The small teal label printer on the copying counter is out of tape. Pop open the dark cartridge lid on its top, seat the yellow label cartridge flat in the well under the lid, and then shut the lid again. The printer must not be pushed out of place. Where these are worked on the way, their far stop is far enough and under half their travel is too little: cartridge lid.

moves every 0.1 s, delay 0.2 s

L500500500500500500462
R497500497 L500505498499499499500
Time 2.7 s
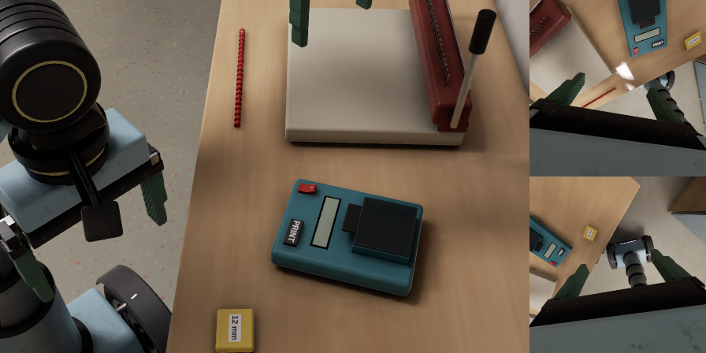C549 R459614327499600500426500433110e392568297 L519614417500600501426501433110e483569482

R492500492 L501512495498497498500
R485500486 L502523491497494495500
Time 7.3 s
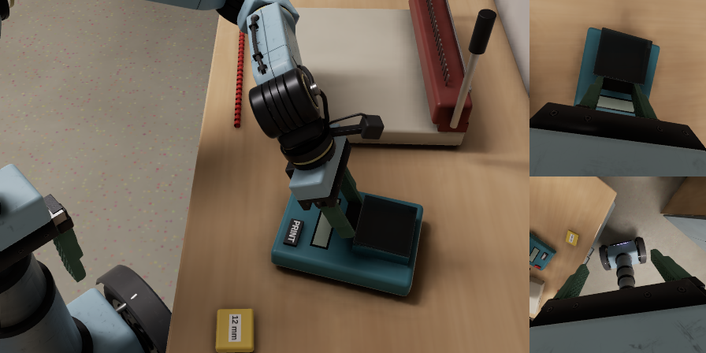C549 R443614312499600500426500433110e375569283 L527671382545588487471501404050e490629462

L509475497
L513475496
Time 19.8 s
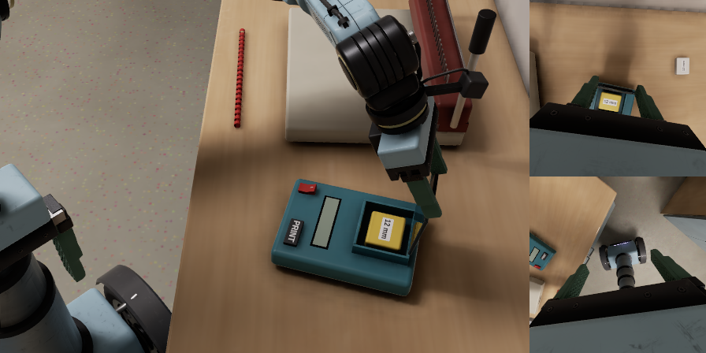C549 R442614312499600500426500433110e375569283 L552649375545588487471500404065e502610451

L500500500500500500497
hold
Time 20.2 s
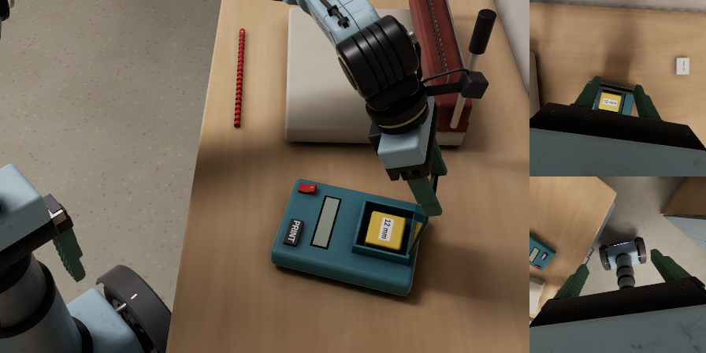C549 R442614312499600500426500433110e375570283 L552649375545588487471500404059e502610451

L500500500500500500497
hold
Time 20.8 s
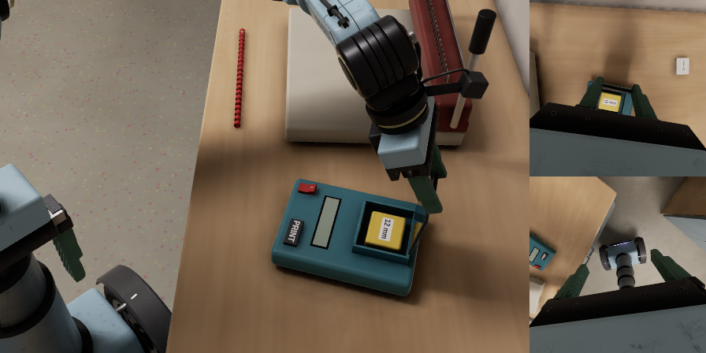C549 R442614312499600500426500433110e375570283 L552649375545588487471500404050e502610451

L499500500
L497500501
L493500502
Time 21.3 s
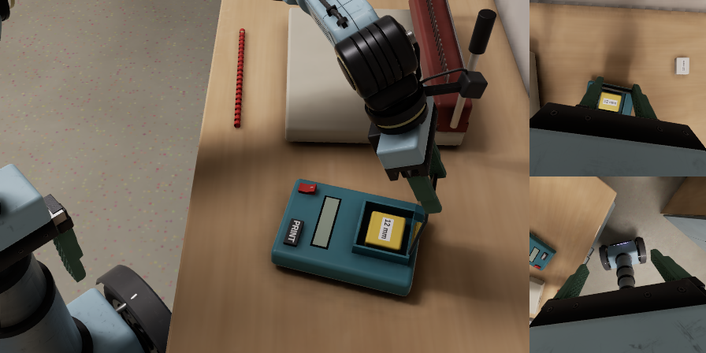C549 R443614312499600500426500433110e375570283 L551649375545588486471500404050e501610452

L482503505
L481506506
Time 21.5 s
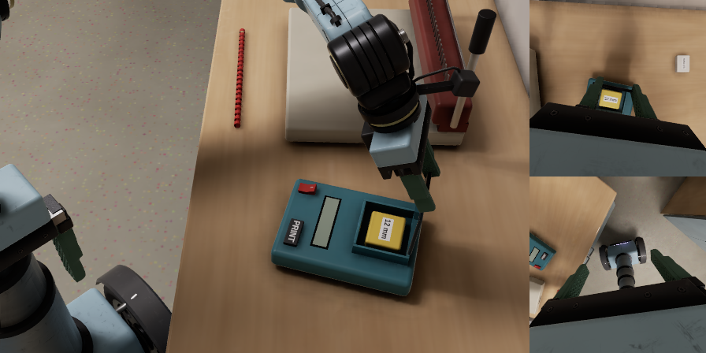C549 R442614312499600500426500433110e375570283 L549649375545588487471500404050e501610453

L478510507
L476514507
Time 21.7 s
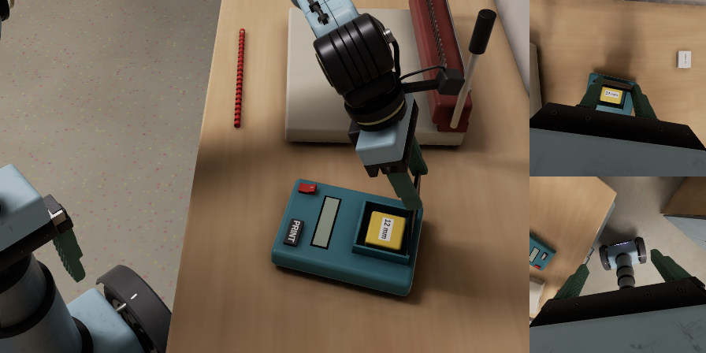C549 R442614312499600500426500433110e375570283 L545649377545588487471500404050e500609455

L478518507
L480521506
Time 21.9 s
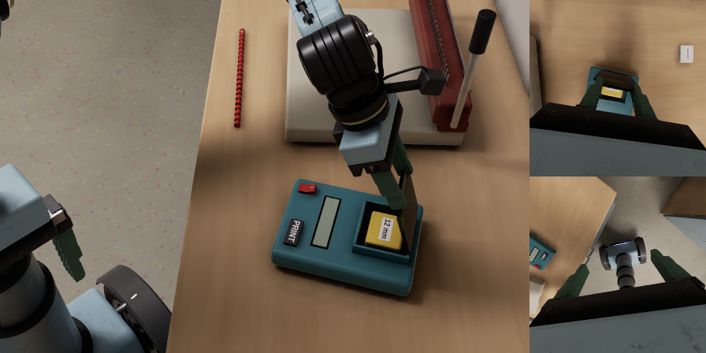C549 R442614312499600500426500433110e375570283 L540651378545588486471500404050e500609458

L483525505
L486527504
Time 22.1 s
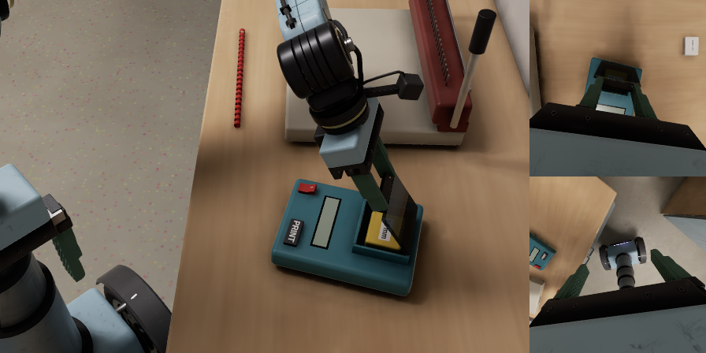C549 R442613312499600500426500433110e375570283 L535654380545588486471500404050e499609461

L491526503
L494524501
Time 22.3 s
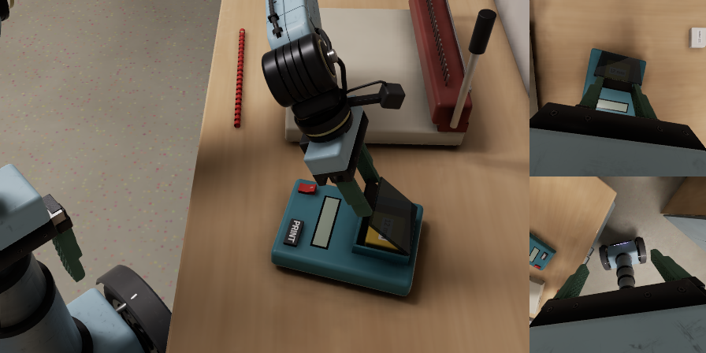C549 R442613312499600500426500433110e375570283 L531659381545588486471500404050e498610462

L497520501
L499516500
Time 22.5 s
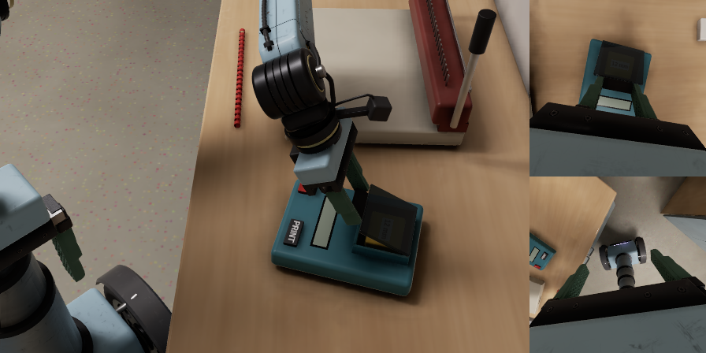C549 R442613312499600500426500433110e375570283 L528665382545588486471500404050e497611463

L500512500
L501508500
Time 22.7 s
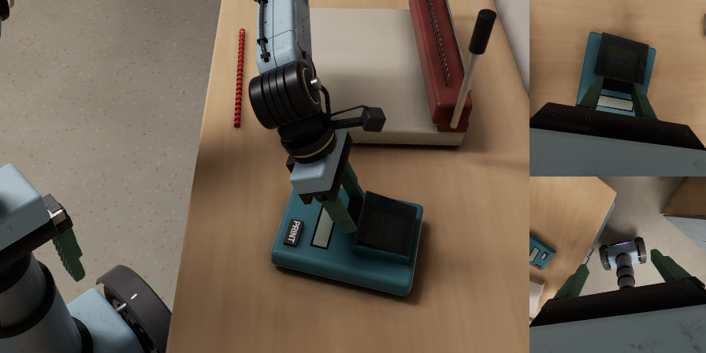C549 R442614312499600500426500433110e375570283 L527669382545588486471500404050e497612463

L501504500
hold
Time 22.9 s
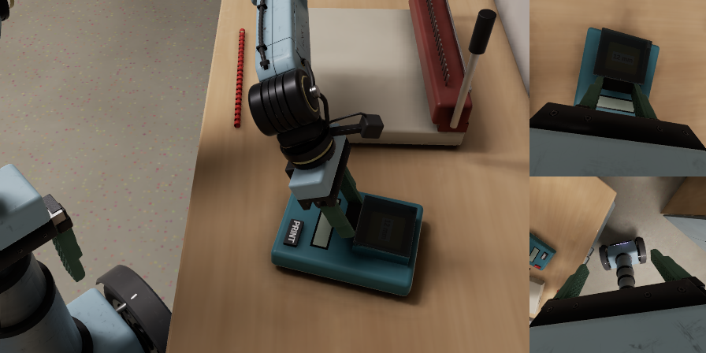C549 R442613312499600500426500433110e375570283 L527672382545588486471500404050e496613463

hold
L501501500500499500516
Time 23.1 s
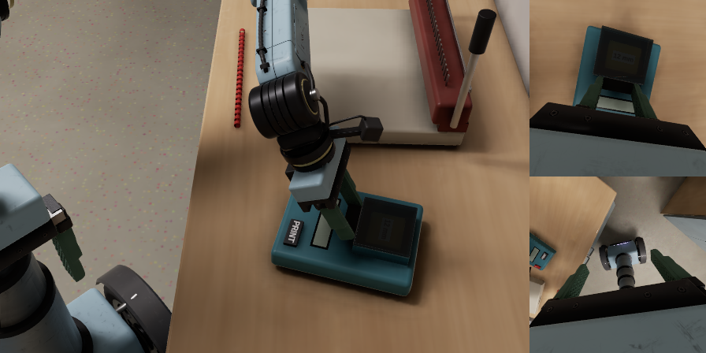C549 R442613312499600500426500433110e375569283 L527673382545588486471500404050e496614463

Le501498498
hold
hold
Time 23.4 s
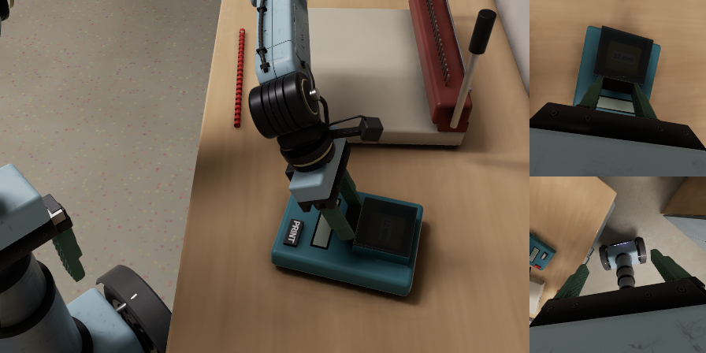C549 R442613312499600500426500433110e375570283 L527673382545588486471500404056e496614463

L500496500500500500524
L498490501
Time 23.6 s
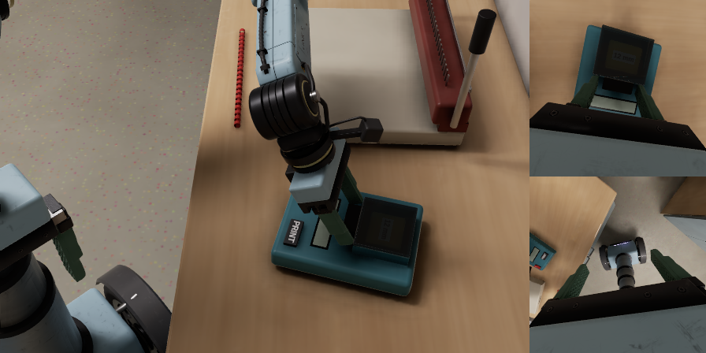C549 R442613312499600500426500433110e375569283 L527673382545588486472500404066e497613463

L495481501
L492472502
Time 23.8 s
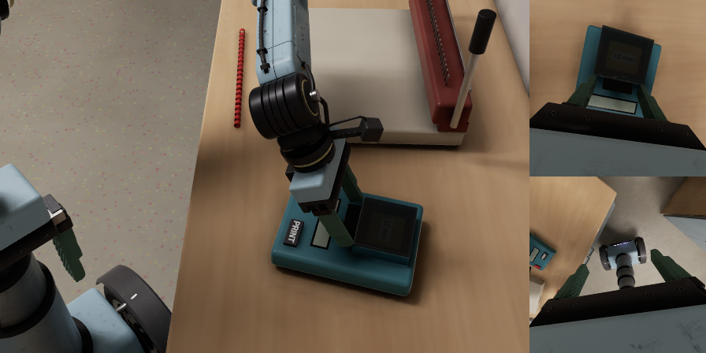C549 R442614312499600500426500433110e375569283 L527672382545588486472500404080e497613463

L490464503
L490458504
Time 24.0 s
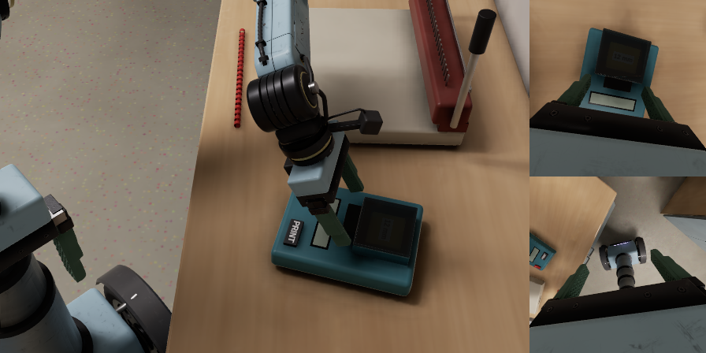C549 R443614312499600500426500433110e375569283 L526669382545588486472500404090e497611463

L490457503
L490462503
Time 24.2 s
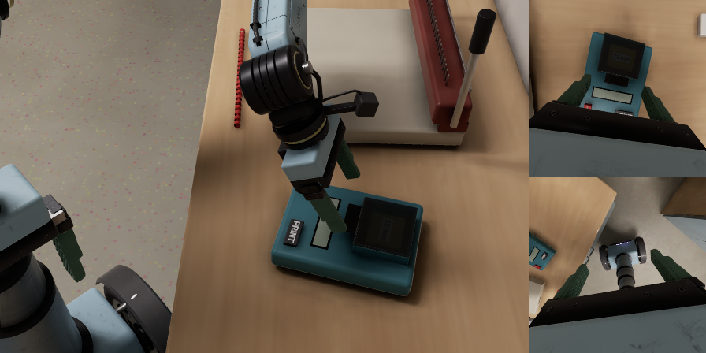C549 R442614312499600500426500433110e375569283 L524661383545588486472500404090e497609465

L492471502
L495480502501500500500
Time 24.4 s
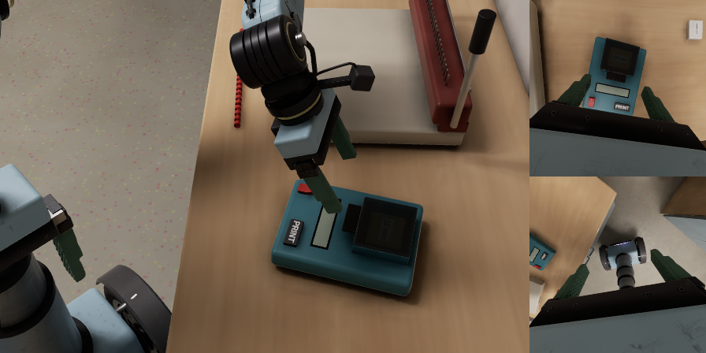C549 R442614312499600500426500433110e375569283 L522651383545588486472499404090e497606465

L497488501
hold
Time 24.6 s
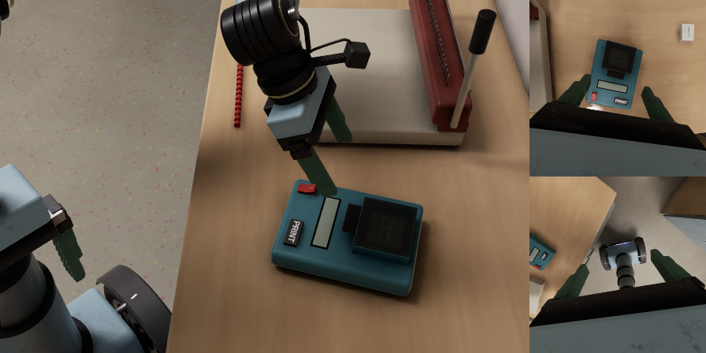C549 R442614312499600500426500433110e375569283 L520644384545588486472500404090e497604466

hold
hold
